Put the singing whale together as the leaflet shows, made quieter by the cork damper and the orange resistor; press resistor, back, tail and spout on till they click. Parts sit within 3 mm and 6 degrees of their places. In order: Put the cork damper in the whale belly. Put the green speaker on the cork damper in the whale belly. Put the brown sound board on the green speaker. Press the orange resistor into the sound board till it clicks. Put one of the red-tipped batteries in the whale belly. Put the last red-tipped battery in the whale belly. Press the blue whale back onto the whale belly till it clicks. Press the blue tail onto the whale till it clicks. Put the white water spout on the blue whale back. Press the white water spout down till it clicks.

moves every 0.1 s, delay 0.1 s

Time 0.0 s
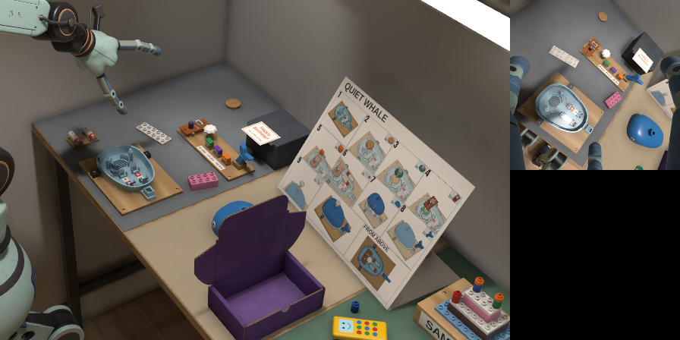C539 R442743621545573551577497436142t500418647i571541647m429541647e367663522

hold
B505501505
B517503517
B530506530
B536508535
B531507529
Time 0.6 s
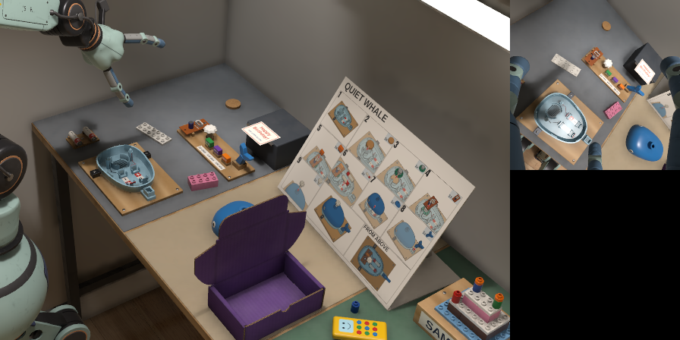C539 R444742630542573554581497441142t500418647i571541647m429541647e374663525

B516503515
hold
hold
hold
hold
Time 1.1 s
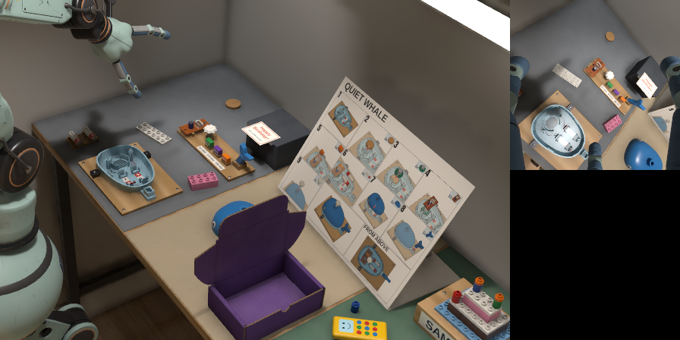C539 R446742636540573556583497444142t500418647i571541647m429541647e382663530

hold
hold
hold
hold
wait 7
R504499504499501501500t500503500i497498500m503498500
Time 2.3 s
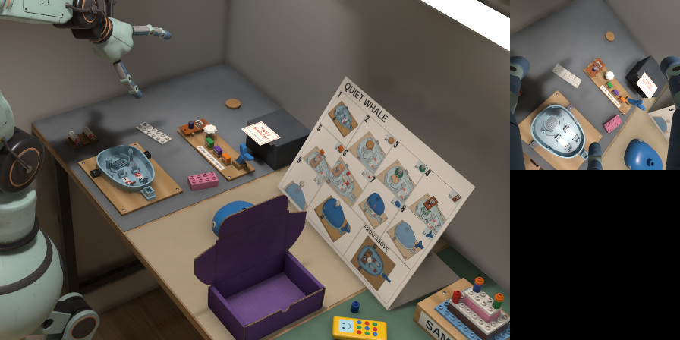C539 R446743636540573555583497444142t500418647i571541647m429541647e382663530

R510497509498502502500t500512500i490494500m510494500
R519495518496503503500i490494500m510494500
R528494526494505504500t500510499i491495499m509495499
R537495535493507506500t500507499i491495499m509495499
R542496541492508508500t500506500i490495500m510495500
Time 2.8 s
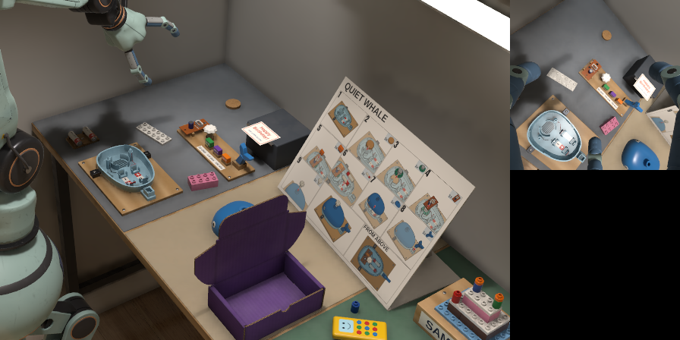C539 R454741644539578549580497440123t500430647i560534647m440534647e389660542

R545500545491508509500t500505500i489494500m511494500
R546503547491508510500t500506500i489494500m511494500
R546508548490508510500t500507500i490494500m510494500
R544514547490508511500t500508500i490494499m510494499
R540525544491508512500t500509500i490494495m510494495
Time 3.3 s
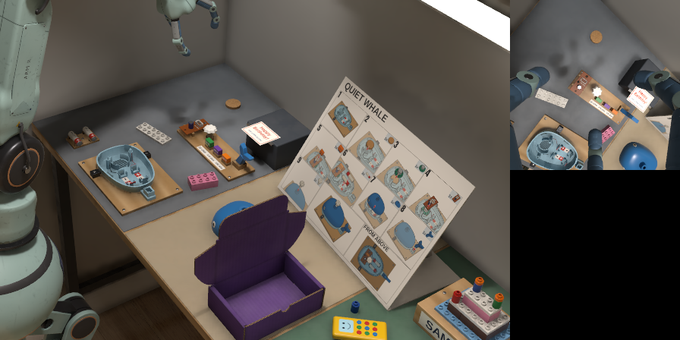C539 R477743668529592527571498429093t500440646i545526646m455526646e412664580

R536535538492507511500t500509500i490494492m510494492
R530546531492506510500t500509500i489493487m511493487
R522553524493505510500t500511496i495497494m505497494
R515558518495504509500t500512492i496498494m504498494
R511559512496503507500t500512490
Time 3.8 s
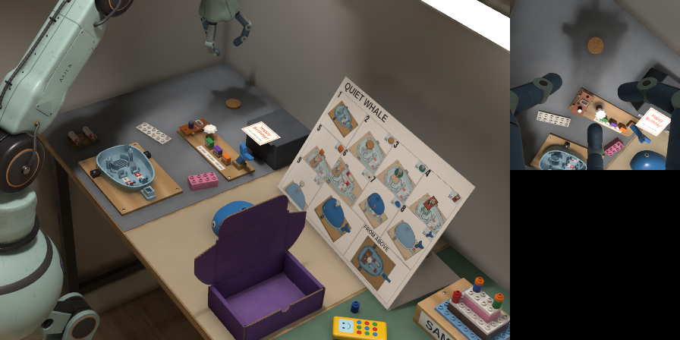C539 R493765687510599507561499421059t500454646i529517635m471517635e435691613

R507551508497502505500t500510492i499500499m501500499
R504541505498501503500t500511497i490494495m510494495
R502528502499501502500t500497503i499500500m500499500
R501517501t500499500i501500500m499500500
R501507501t500499496
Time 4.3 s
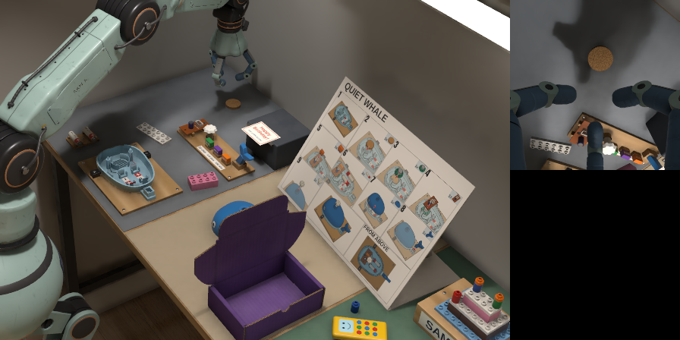C539 R496791691500600500558500419040t500470637i523513631m477513631e443710623

R500502500500500500500
R500500500
hold
R501501501500499500500
R504507505500493500500
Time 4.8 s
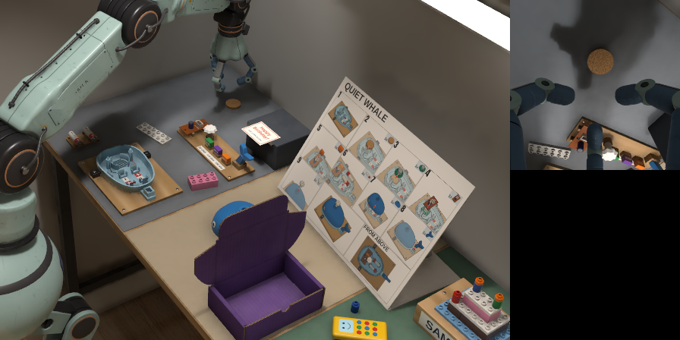C539 R496793691500600500558500419046t500469633i527515633m473515633e444712623

R508513510500486500500
R511516512500483500500
R510517511500484500500
R506522507500490500500
R502526503
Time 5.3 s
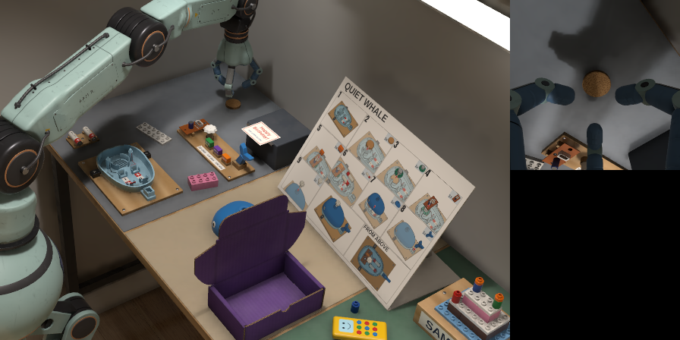C539 R500801696500600499576500435046t500469633i527515633m473515633e447725628

R500525500
R500520500
R500514500
R501509500
R500505500
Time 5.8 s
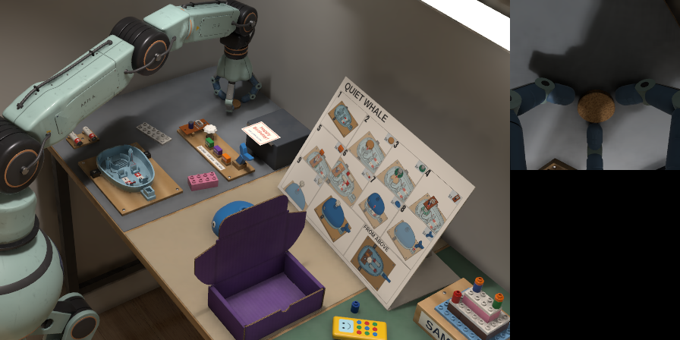C539 R500812697500600500577500436046t500469633i527515633m473515633e448731629

R500503500
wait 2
Rt500504500i496498500m504498500
hold
Rt500503500i496498500m504498500
Rt500505500i496498500m504498500
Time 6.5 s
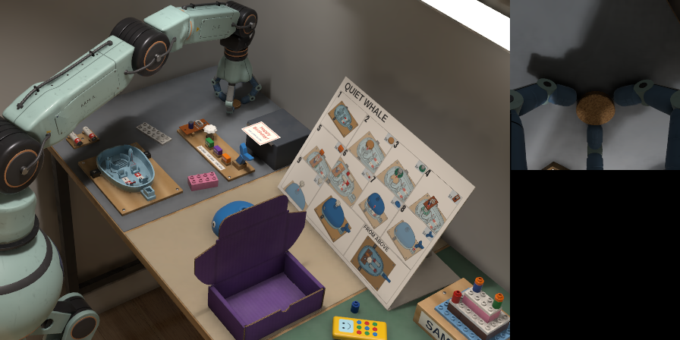C539 R500812697500600500577500436041t500472632i525514632m475514632e448732629

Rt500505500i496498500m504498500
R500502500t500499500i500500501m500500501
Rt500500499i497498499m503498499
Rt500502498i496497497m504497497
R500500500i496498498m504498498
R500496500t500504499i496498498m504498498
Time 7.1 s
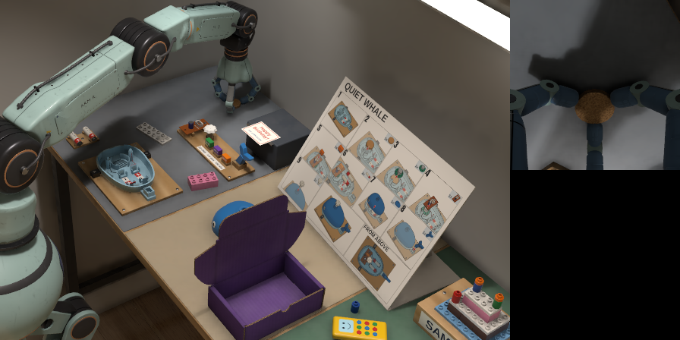C539 R500813697500600500577500436036t500473632i523513632m477513632e448732629

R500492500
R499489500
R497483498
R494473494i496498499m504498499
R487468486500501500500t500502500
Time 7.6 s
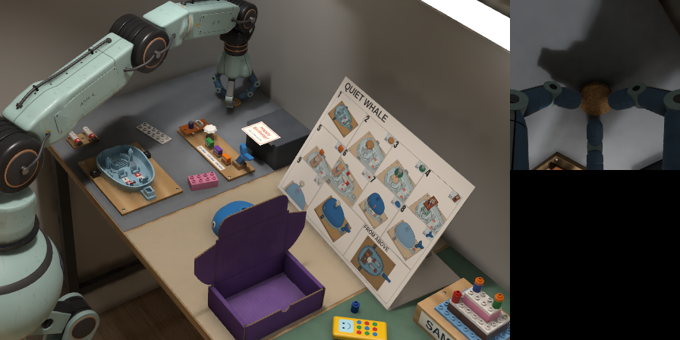C539 R500808696500600500577500436030t500477631i520511630m480511630e447728629

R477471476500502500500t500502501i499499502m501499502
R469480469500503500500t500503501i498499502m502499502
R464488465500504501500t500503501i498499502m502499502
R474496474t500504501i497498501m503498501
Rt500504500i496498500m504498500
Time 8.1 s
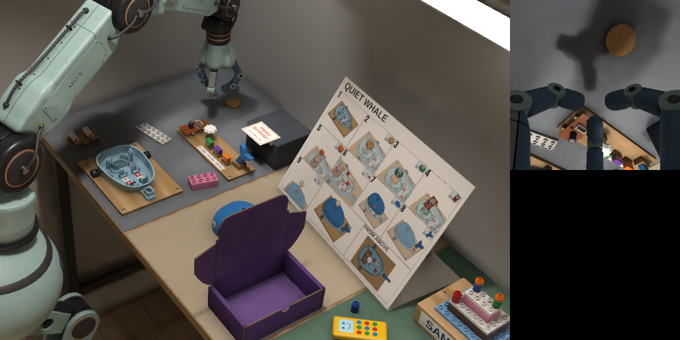C539 R488794683501600501574500433023t500480632i517510632m483510632e439698617

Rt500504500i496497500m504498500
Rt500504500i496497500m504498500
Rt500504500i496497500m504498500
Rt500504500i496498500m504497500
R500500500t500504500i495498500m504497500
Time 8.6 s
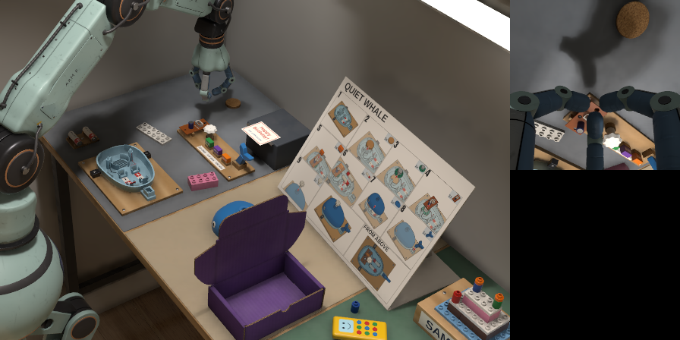C539 R485794680500600500574500432011t500486633i512506633m488507633e438695615

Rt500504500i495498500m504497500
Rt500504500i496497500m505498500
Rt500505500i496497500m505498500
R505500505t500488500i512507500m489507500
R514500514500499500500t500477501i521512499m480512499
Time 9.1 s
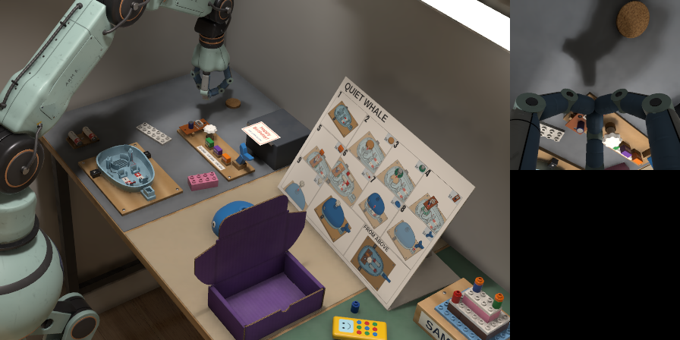C539 R485794680500600500574500432000t500491633i507504634m493504634e438695615

R523501522500498500500t500478501
R531502530500497500500
R531506530i505503500
R523515521500498499500t500499499
R514517512
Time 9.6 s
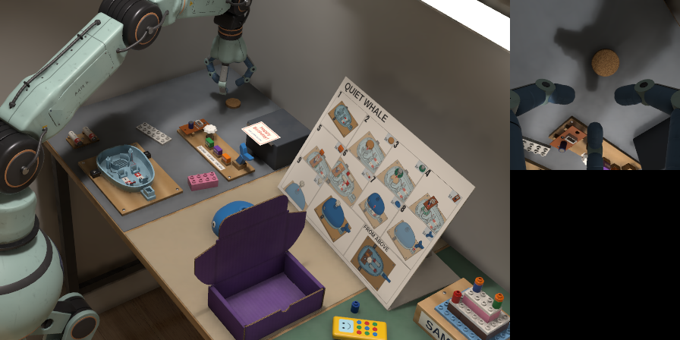C539 R497795693499600500576500435046t500468634i527515633m474515633e445716625

R506510505t500500499
hold
hold
R500511502
R500523504
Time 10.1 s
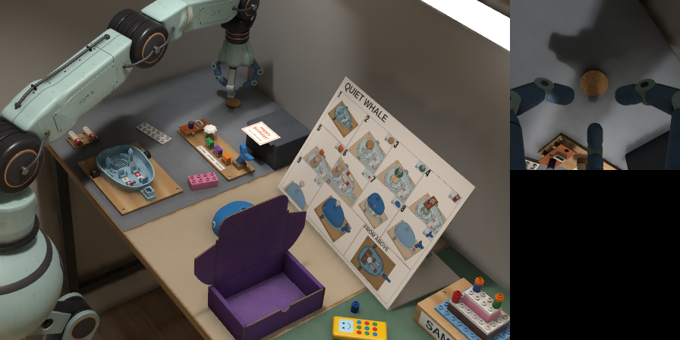C539 R501800696500600500577500436047t500468633i527515633m473516633e447726628

R500525503
R500520501
R500514500
R500509500
R500505500
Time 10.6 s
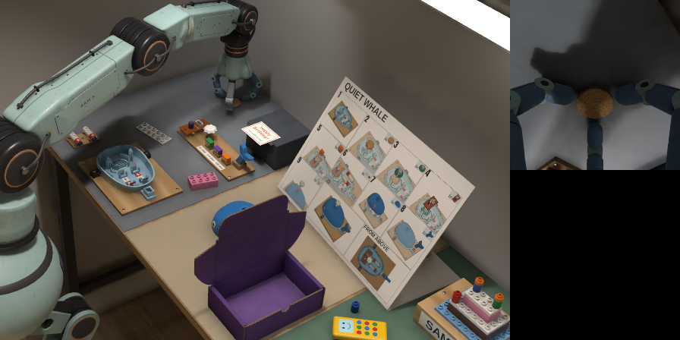C539 R501811697500600500577500436047t500468633i527515633m473516633e448732629

R500503500
hold
R500501500
Rm499500500
hold
Rt500504500i496498500m504498500
hold
Ri496498500m504498500
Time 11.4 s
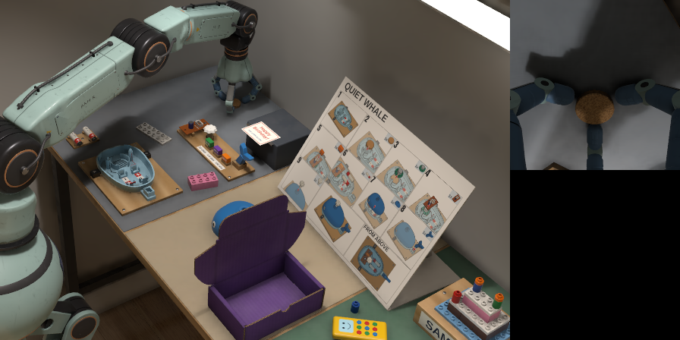C539 R501812697500600500577500436046t500469633i527515633m473515633e448732629

Rt500506500i496498500m504498500
Ri496498500m504498500
Rt500500499i499500500m501500500
Rt500501498i497498498m503498498
Rt500503497i494496496m506496496
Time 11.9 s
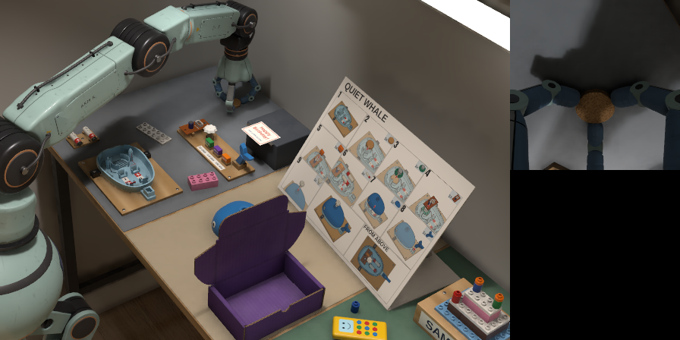C539 R500812697500600500577500436036t500474633i523513633m477513633e448732629

Rt500504498m505497497
Ri495497498
Rt500503499
hold
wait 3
R500498500
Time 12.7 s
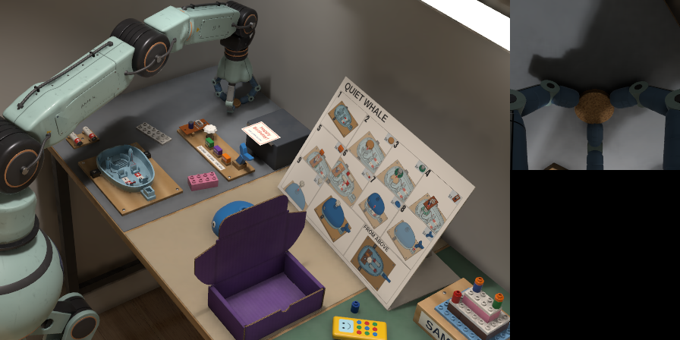C539 R501812697500600500577500436035t500474632i522513632m478513632e448732629

R500495500
R500491500
R500489500
R498483498
R494474494
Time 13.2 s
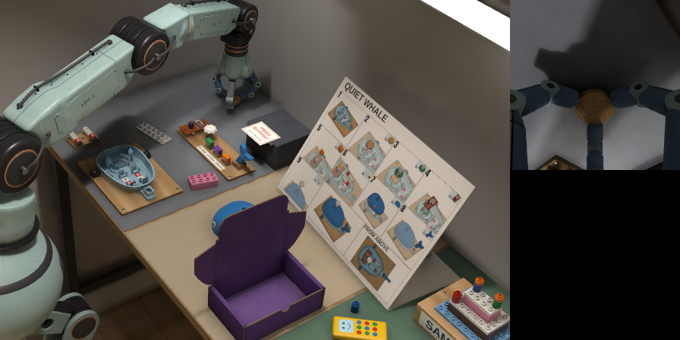C539 R501809697500600500577500436035t500474632i522513632m478513632e448731629

R486469486
R476472476500501500500
R469480468500503501500
R465489464500504501500
R464497463500504500500
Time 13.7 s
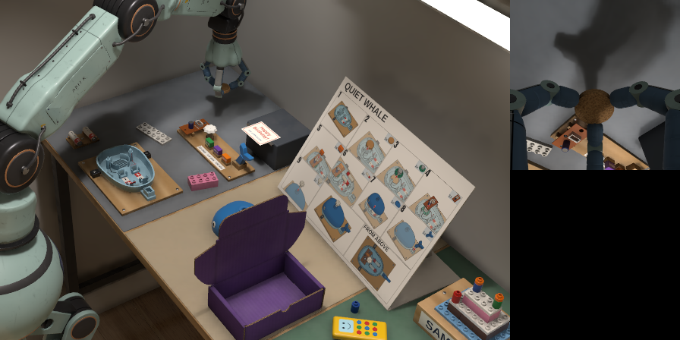C539 R491795687500600501575500434035t500474632i522513632m478513632e441704620

R463500463499504500500
R463501463499505501500
R463501462499505501500
R464501462499504501500
R464501463499504501500
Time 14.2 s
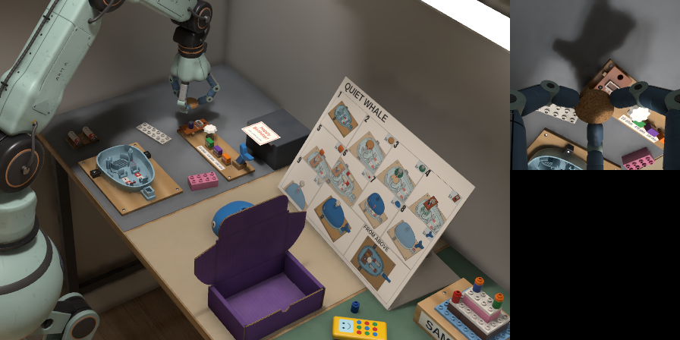C539 R472794666501600501569500428035t500474632i522513632m478513632e430682605

R464501463499504501500
R464501463499504501500
R464500463500505501500
R464500464500505501500
R464501464499504500500
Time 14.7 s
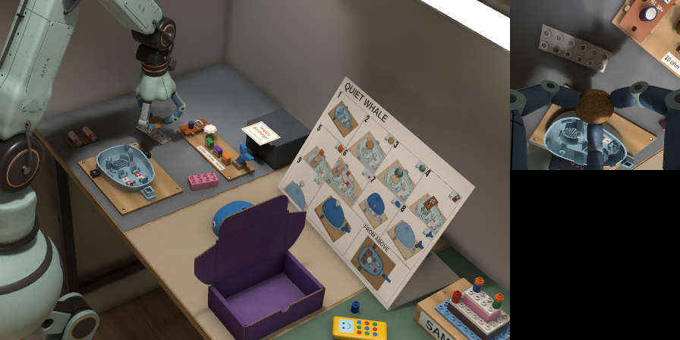C539 R453794645500600501563500423035t500474632i522513632m478513632e420669591

R465502464499504500500
R472506470499503501500
R481512480499502501500
R490513490
R496507496
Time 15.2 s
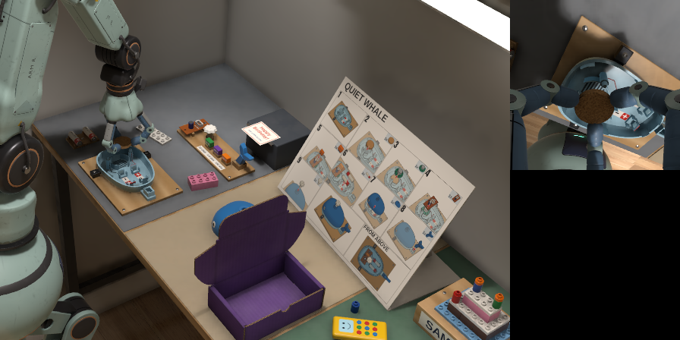C539 R437797627500600500558500419035t500474632i522513632m478513632e412664580

hold
hold
R499505496
R497510492
R497512494
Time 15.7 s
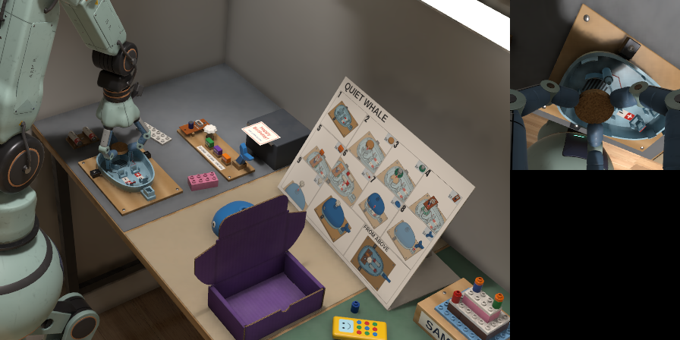C539 R436799625500600500558500419035t500474632i522513632m478513632e413664581

R499513498
R500511500
R500508500t500504499i495496497m504498499
R500505500
R500503500
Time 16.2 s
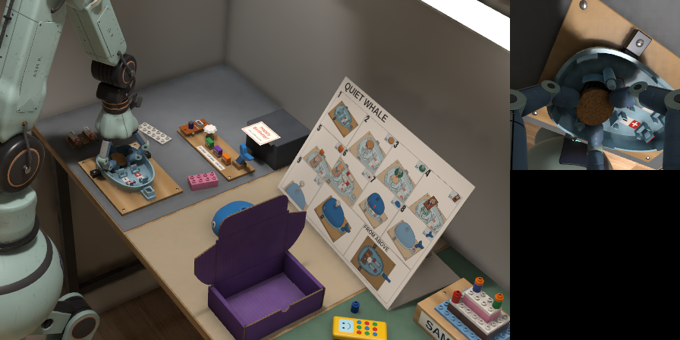C539 R435805624500600500558500419034t500474632i522513632m479512631e416666585

R500503500500500500500
hold
hold
R500500500
R500497501
